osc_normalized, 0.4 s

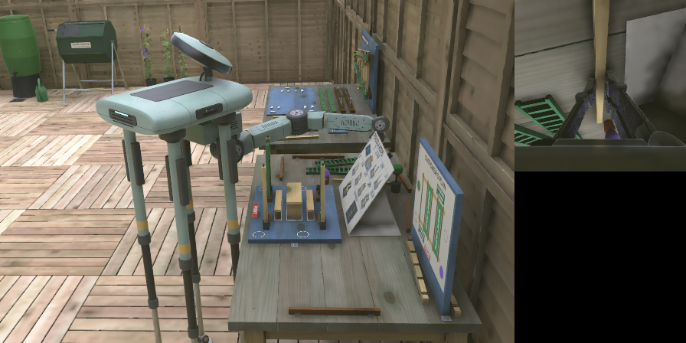R 686 -372 26, -26 12 -96, -85 -50 17, 15. Base. Camera -1114 -1500 962, 65 65 -39, 69 -72 -4

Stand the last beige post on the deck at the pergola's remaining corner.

[0.010, 0.031, 0.164, -0.013, -0.009, -0.015, 1.00, 0.000, 0.000, 0.000]
